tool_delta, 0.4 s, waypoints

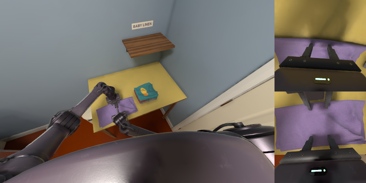R -152 767 269, -20 87 45, 91 0 41, 51. L -202 771 381, -2 100 5, 91 0 41, 51. Base. Camera 796, 0 83 55, 100 0 0

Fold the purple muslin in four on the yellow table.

R500500504 L500500504500500500497
